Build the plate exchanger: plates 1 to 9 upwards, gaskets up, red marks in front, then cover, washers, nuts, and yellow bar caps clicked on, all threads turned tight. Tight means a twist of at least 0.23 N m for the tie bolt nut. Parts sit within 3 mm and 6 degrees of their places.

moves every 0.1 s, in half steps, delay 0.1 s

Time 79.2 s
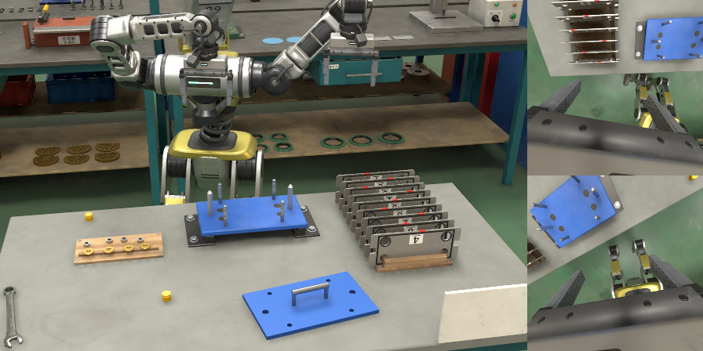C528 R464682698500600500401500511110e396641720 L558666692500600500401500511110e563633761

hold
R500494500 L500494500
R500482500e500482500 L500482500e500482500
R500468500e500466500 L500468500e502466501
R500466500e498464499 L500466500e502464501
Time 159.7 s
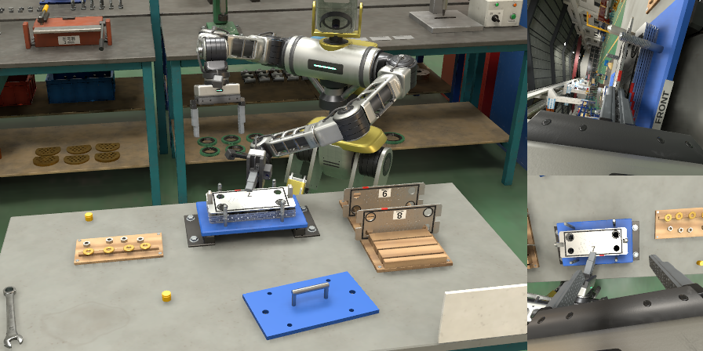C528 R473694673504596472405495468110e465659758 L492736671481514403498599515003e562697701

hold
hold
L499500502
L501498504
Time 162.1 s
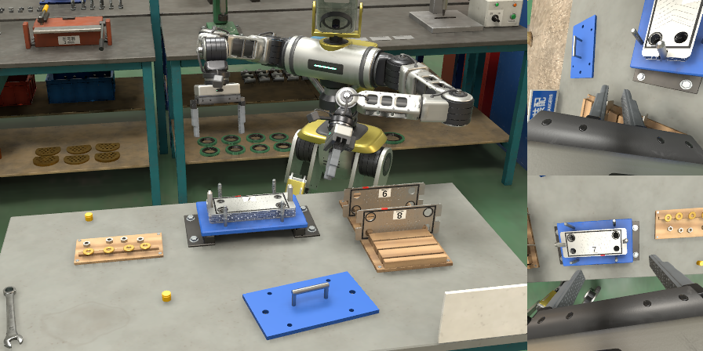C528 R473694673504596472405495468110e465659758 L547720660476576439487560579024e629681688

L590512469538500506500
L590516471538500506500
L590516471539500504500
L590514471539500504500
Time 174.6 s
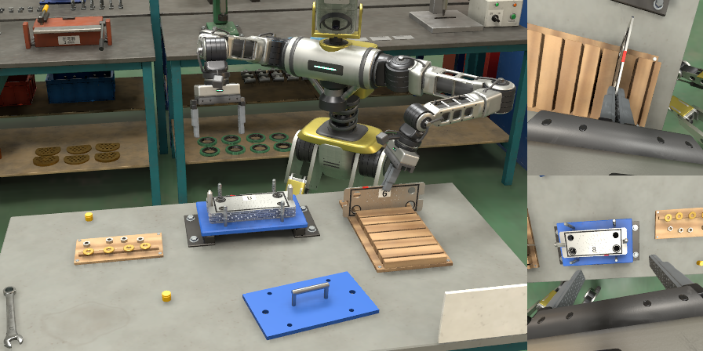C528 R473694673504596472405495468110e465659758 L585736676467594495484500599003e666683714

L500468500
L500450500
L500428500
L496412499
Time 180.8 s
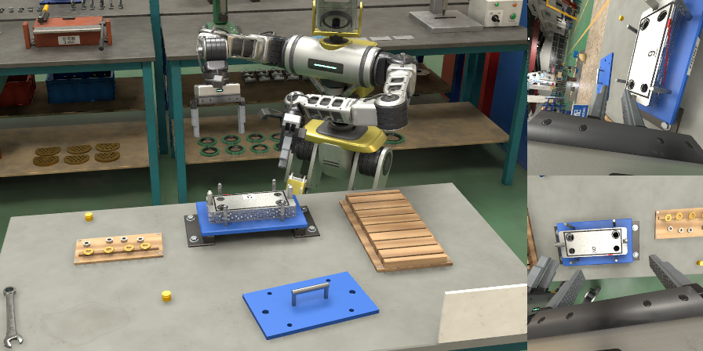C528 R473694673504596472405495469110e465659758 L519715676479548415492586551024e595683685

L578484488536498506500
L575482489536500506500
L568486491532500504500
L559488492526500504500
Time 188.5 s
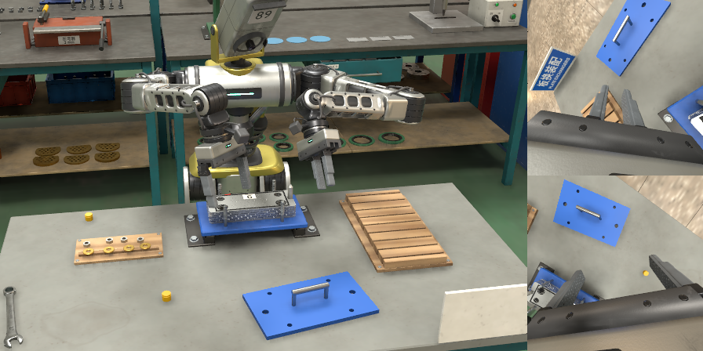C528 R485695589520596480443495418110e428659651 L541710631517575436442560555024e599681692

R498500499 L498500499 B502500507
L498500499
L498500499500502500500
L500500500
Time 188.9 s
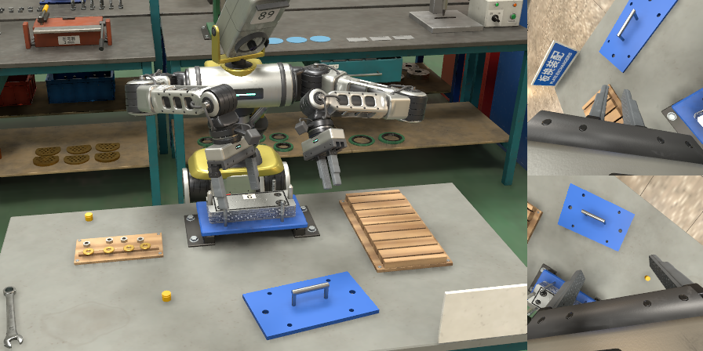C528 R488694588520596481445495417110e429659650 L543710631518575437441560554024e599681693

R500500500
hold
hold
hold
R495502509500494500500 L497506489503504499500
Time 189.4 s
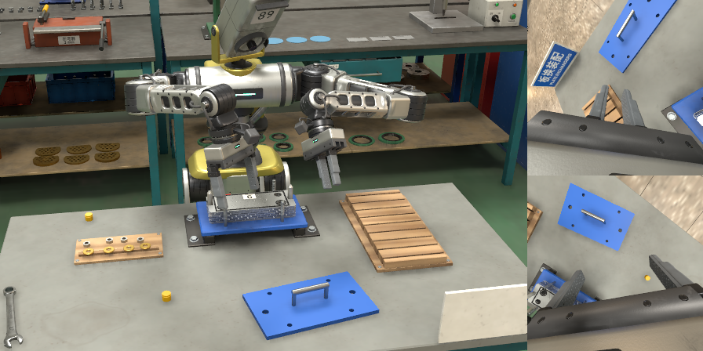C528 R488694588520596481445495417110e429659650 L543710631518575437441560555024e599681693

R484502522502488501500 L491512476506508500516
R469506542502482501500 L485524457511512499500
R459508560502478501500 L478534438513514500500
R448508575504476499500 L472542419515516501500
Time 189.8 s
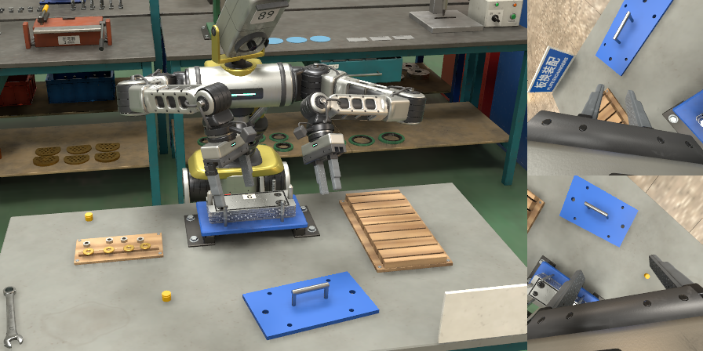C528 R484695593521596483452495413110e422660650 L542713626515578439445558560040e598682691

R442510584504474499500e401508526 L470546408515518501500
R439512589503474499500 L469550403513518500500
R438510591503474499500 L468550405513518500500
R437510593504474499500 L468550405513518500500
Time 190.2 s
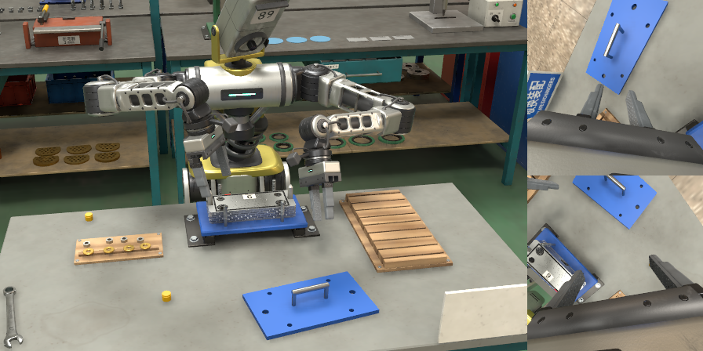C528 R473697610524596488468496405110e401662655 L536723607508584447453550572040e588685681

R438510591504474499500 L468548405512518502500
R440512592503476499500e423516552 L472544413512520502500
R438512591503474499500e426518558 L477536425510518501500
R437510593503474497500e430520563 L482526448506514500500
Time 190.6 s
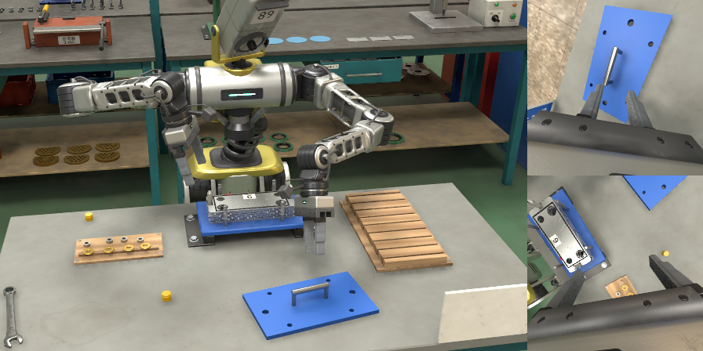C528 R460699629527596494486498401110e383666665 L529733588500589455463542583040e572689671

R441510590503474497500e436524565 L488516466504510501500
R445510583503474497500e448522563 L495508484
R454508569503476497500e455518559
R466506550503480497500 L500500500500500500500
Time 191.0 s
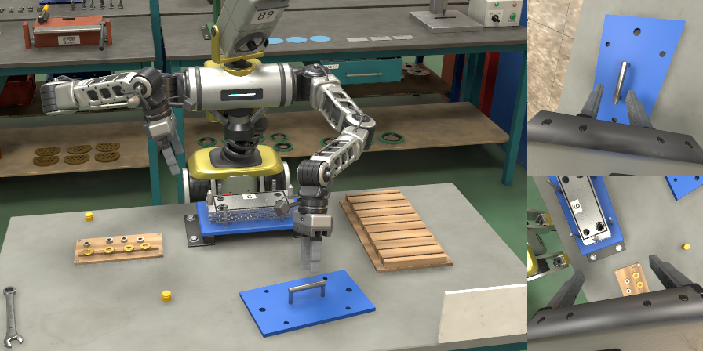C528 R446702650530595501507499400110e367672682 L527737580496591459469538587040e561689667

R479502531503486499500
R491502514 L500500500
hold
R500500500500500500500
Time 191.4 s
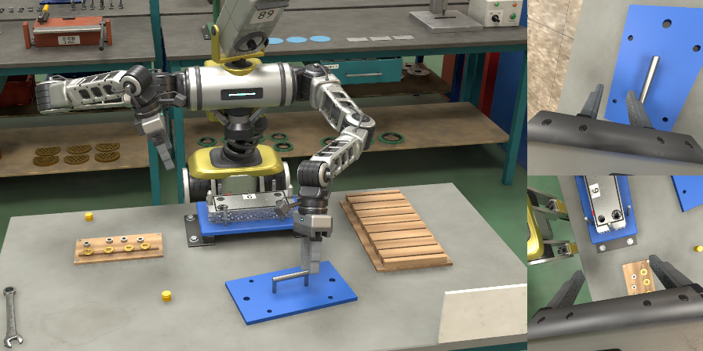C528 R442702655530595505515500401110e365673685 L527737580496591459469538587040e561689667

hold
hold
R500500500 L500494500
L500488500
L500480500
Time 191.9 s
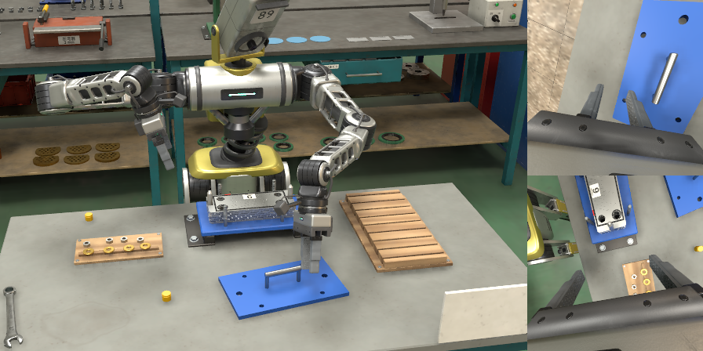C528 R442702655530595505515500401110e365673685 L527736580496591459469538587040e561689667

L497476503
L489478515
L478486527
L466502544
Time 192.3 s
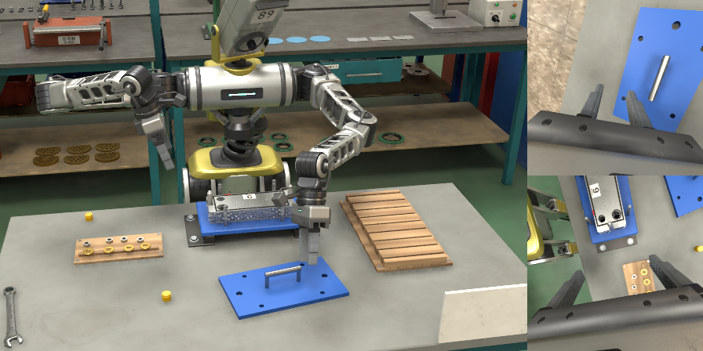C528 R442702655530595505515500401110e365673685 L525732582496591459469538587040e562687667

L456516555500502500500e523506508
L456524557
L460522552
L468518538
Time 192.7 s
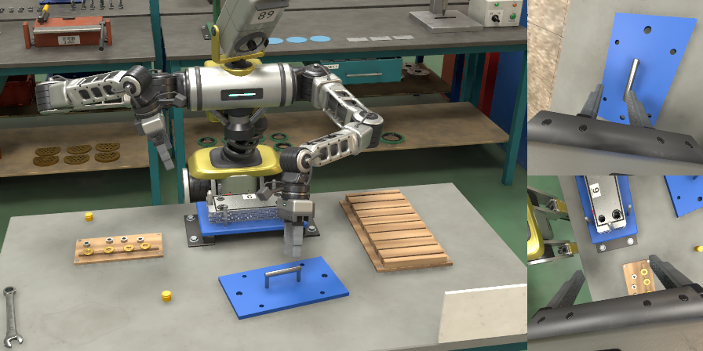C528 R442702655530595505515500401110e365673685 L516735593496591458470539587040e567688669

L482512523
L492506512
hold
hold
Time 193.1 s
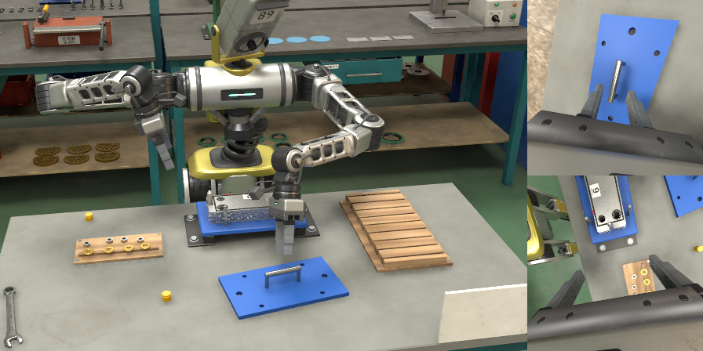C528 R442702655530595505515500401110e365673685 L513737597496591459470538587040e568690669

hold
L499508496
L499518491
L499530485
L497538482
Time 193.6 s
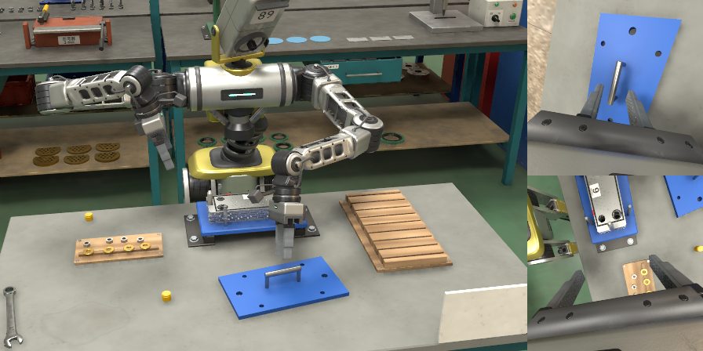C528 R442702655530595505515500401110e365673685 L513739596496591459470538587040e567691669

L497544482
L497542482
L499534485
L499522489
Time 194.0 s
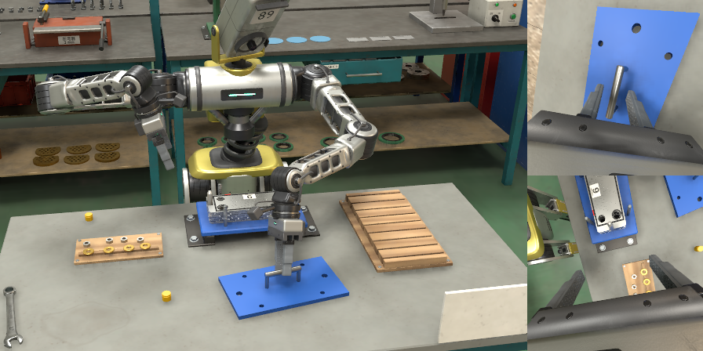C528 R442702655530595505515500401110e365673685 L512749592496591459470538587040e563696668

L500512494
hold
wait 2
L500498500500500500460
hold
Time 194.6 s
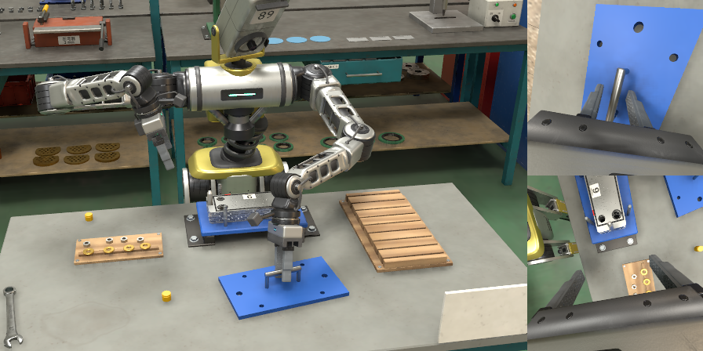C528 R442702655530595505515500401110e365673685 L512751591496591459470538587040e562697668

hold
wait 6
L499498502
L499490502
L499480504
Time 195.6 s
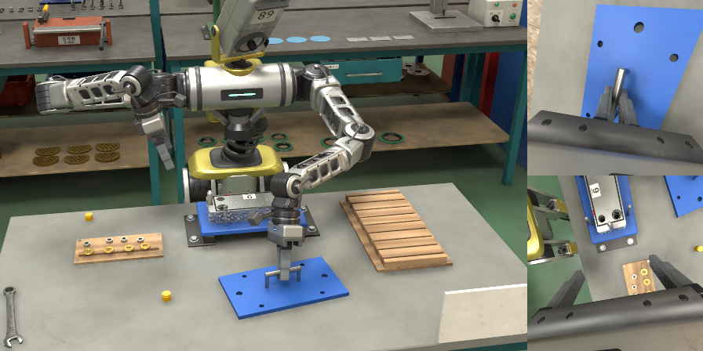C528 R442702655530595505515500401110e365673685 L512750591496591459470538587012e562697668

L497464509
L495444515e513468498
L492430525497502501500
L490418537497504501500
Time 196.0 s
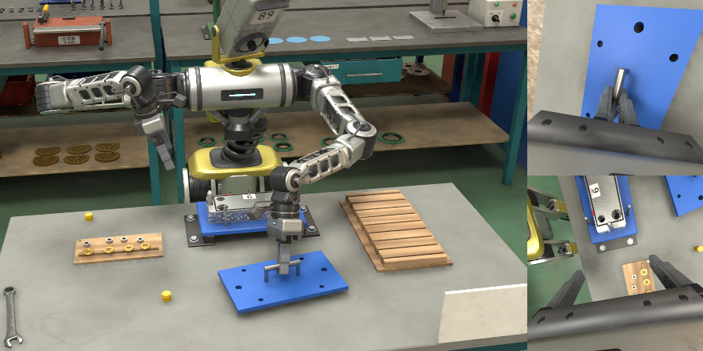C528 R442702655530595505515500401110e365673685 L511746593496591459470538588012e563694668

L486414548
L486412554498504499500
L483418558500504500500
L482422559500504500500
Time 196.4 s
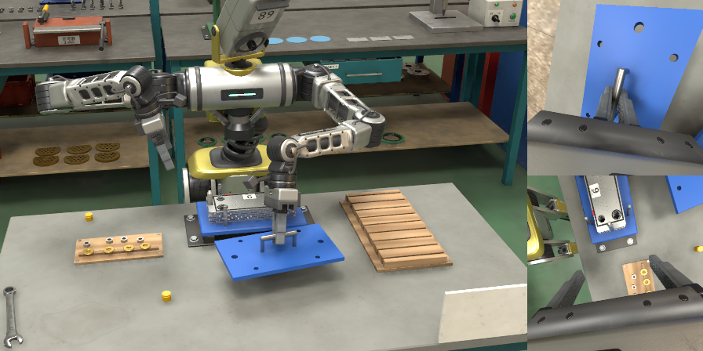C528 R442702655530595505515500401110e365673685 L509728604495591459473538588012e569685669

L482434566499506502500
L481446570497506501500e520476511
L480462573498506499500e515480507
L478476579500506500500e511486506
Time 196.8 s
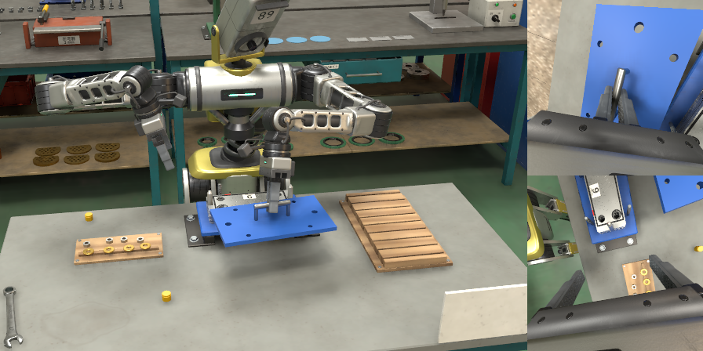C528 R442702655530595505515500401110e365673685 L505717616493591459475538589012e572681670

L477486583500506500500e509496503
L476492585500506500500e505496504
Re499502502 L475494587499506502500e503494499
L475496587500506500500e499498497
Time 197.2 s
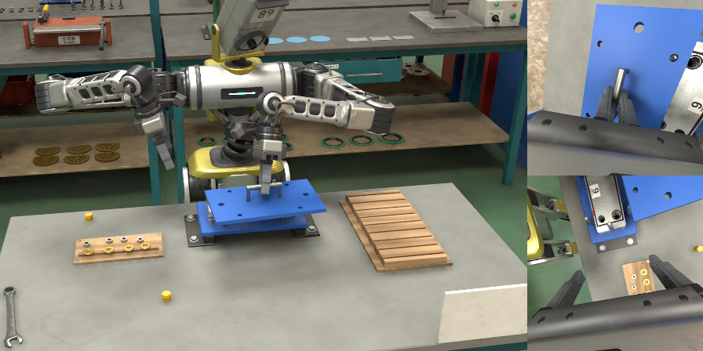C528 R442702655530595505515500401110e365673685 L500715633492591460479538590012e574680671

L477492583498506499500e489492494
L477498583500506500500e485490493
L479496575500506500500e482492492
L484492562e480492491
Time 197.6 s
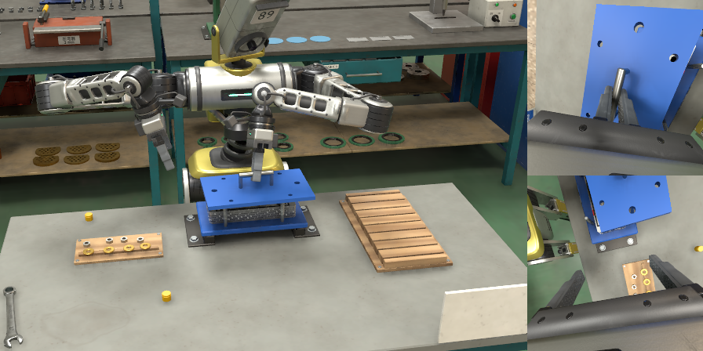C528 R442703655530595505515500401110e365673686 L496715651490591460483538591012e572679670

L487494546500504500500e484494492
L490494530
L494494519
hold
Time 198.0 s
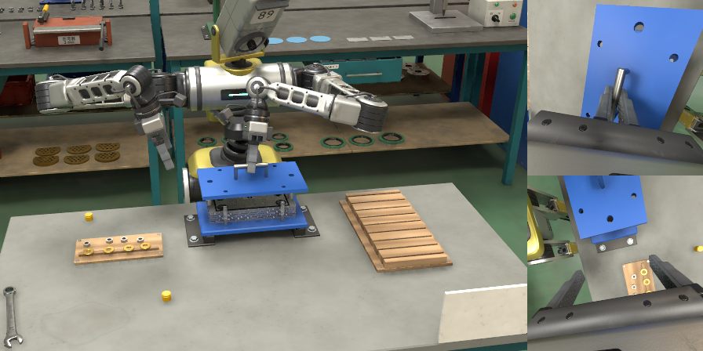C528 R442702655530595505515500401110e365672686 L492715661489591460485538591012e568678669

hold
hold
L500500500
L500506500497500501500
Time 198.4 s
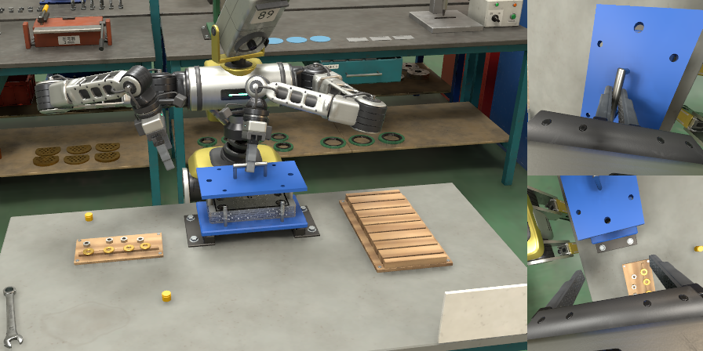C528 R442702655530595505515500401110e365673686 L492715662489591460485538591012e568678669

L502514501
L502518501
L502518501
L499516502
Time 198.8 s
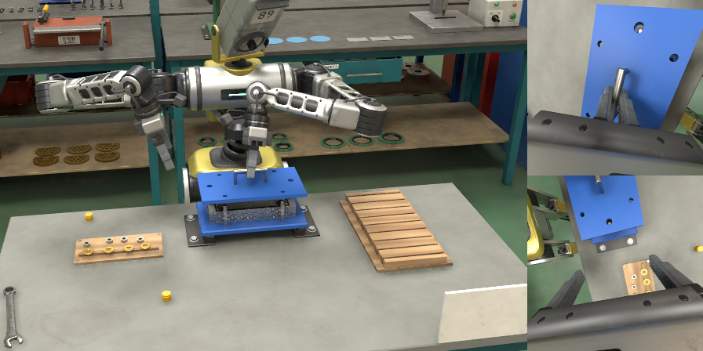C528 R442702655530595505515500401110e365673686 L492720661489591460485539591012e568681669

L499514502
L499516502
L500518500
L501518503
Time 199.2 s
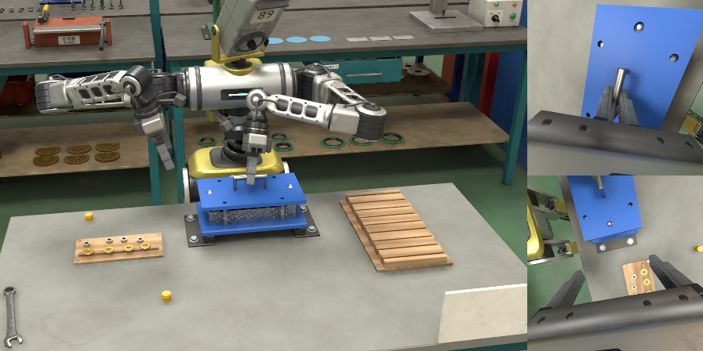C528 R442702655530595505515500401110e365673686 L492725661489591460485539591012e569683669

L501516503
L501514503
L500506500
L500500500
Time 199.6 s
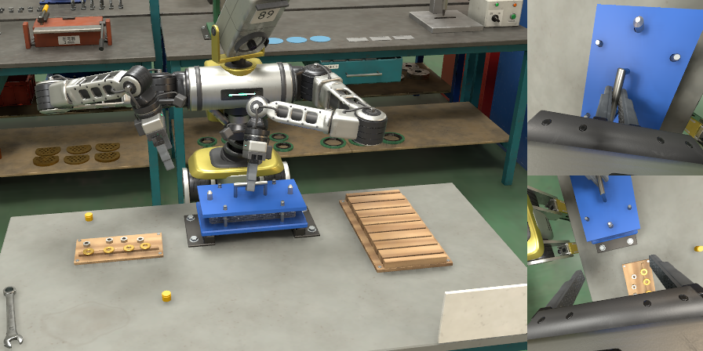C528 R442702655530595505515500401110e365673686 L492730661489591460485539591012e569687669

L499496502
L500502500500500500514
hold
hold
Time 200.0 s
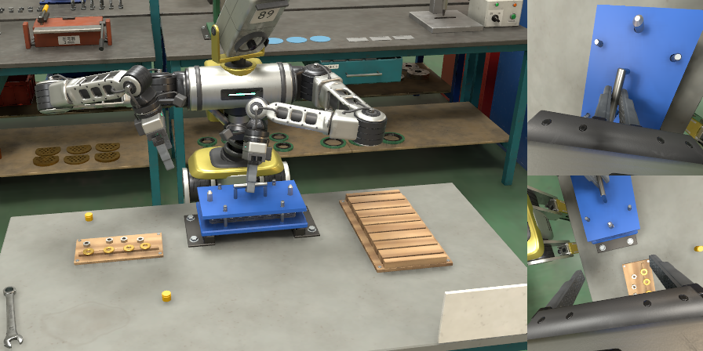C528 R442702655530595505515500401110e365672686 L492730661489591459485539591026e569687669

hold
L501500503500500500500
L501494504
L500484506
L497474509
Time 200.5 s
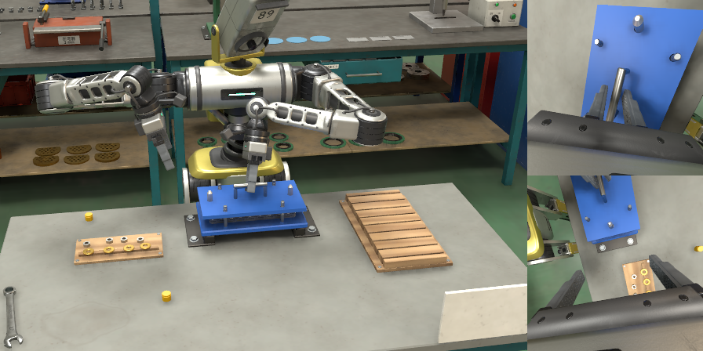C528 R442702655530595505515500401110e365673686 L492729662489591459485539591026e569686669

L497470514
L498472512
L499480510
L499490504
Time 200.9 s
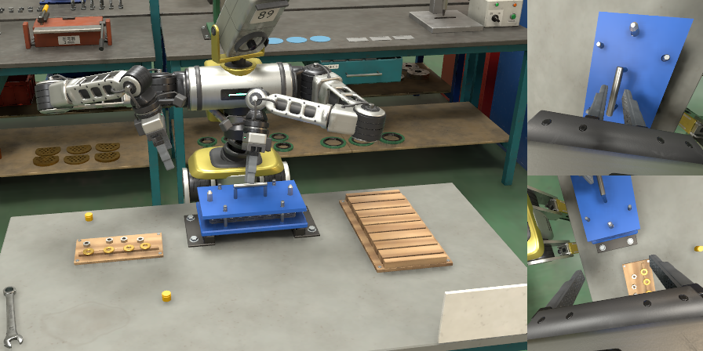C528 R442702655530595505515500401110e365673686 L492724664489591459485539591026e568683669

L500496500
hold
hold
R496510494499500502500 L510496501503500503500
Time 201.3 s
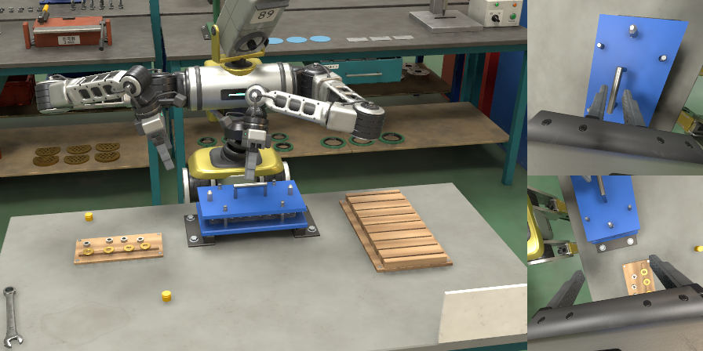C528 R442702655530595505515500401110e365673686 L492722664489591459485539591026e567683668

R491522489498500506460 L522488503507502504540
R485542480499500510460 L544480506513502506540
R478562470498500512460 L563474508514502509540
R473578461497500514463 L580468512516502509540
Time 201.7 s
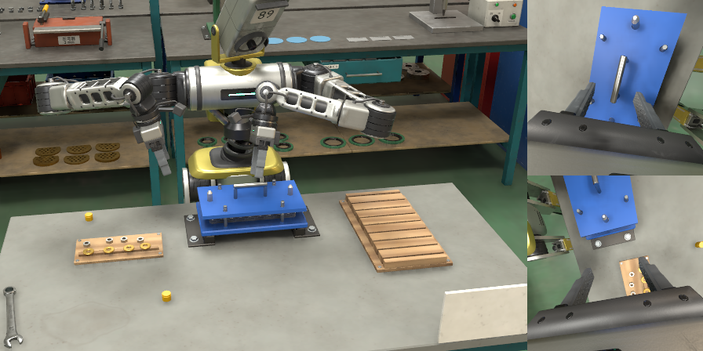C528 R439709652526597504515500401068e365674685 L499719665485593465485532593080e574683672

R468588456497500514500 L590464513518500510526
R467592453497500514500 L597464513518500508500
R467592453497500514500 L599464514518502508500
R468590456497500514500 L597464513516502508500
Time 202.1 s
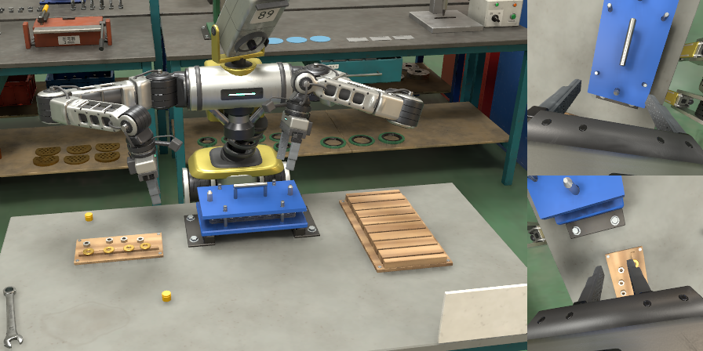C528 R432730641515599503515500401040e366679683 L521711669477595479484518597109e600683694

R470588458497500514500 L595466513516500508500
R474580464497500514500 L587468512518500508500
R480568472496500513500e513512481 L575472510516502508500
R487552483496500511500e512506483 L552480507513502504500
